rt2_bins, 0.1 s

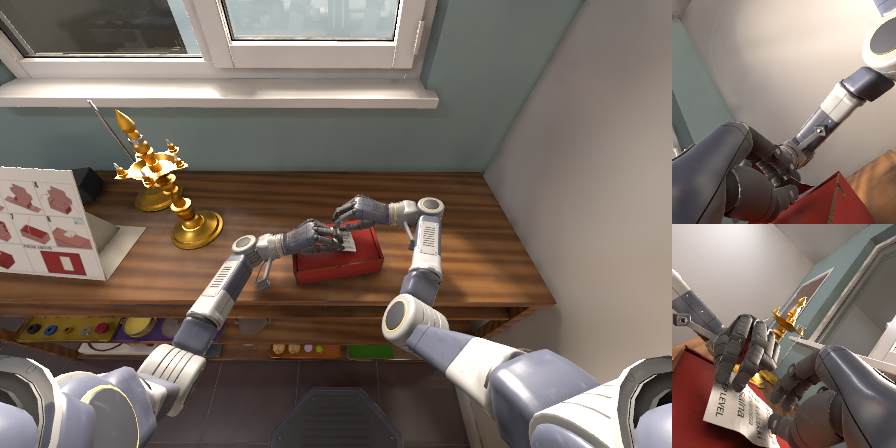R 549 -11 99, 7 74 -67, 6 67 74, 7, tips 15 36 124, 24 58 125, 6 58 125, -10 40 66, -22 39 60. L 484 -5 96, 13 -89 -43, -1 44 -90, 0, tips 15 -41 124, 24 -52 125, 6 -52 125, -10 -43 56, -22 -42 51. Base. Head 0 50. Camera 111 0 632, 64 0 -77, 0 -100 0

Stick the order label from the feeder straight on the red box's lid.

0 128 129 126 128 128 128 236 128 128 128 128 128 128 128 128 128 128 128 128 128 128 128 129 129 128 128 128 128 254 128 128 128 128 128 128 128 128 128 128 128 128 128 128 128 128 128 128 128 128
